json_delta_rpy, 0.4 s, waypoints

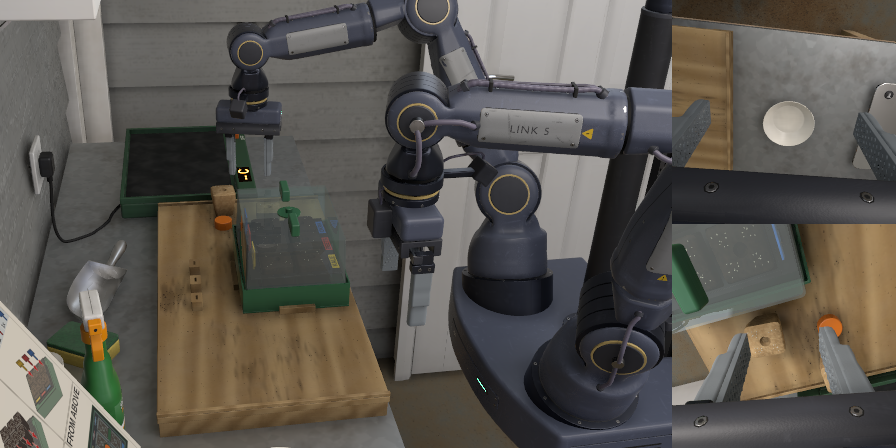R 496 -353 192, 0 0 -100, 98 -22 0, 52. L 376 215 289, 0 0 -100, 0 100 0, 110. Camera 640 1012 822, -19 -86 -48, -98 20 4

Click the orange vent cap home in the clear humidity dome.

{"right": {"position": {"x": 46.2, "y": -65.5, "z": -67.1}, "rotation": {"roll": 0.0, "pitch": -0.3, "yaw": -10.5}}, "left": {"position": {"x": -0.2, "y": -0.1, "z": 0.1}}}
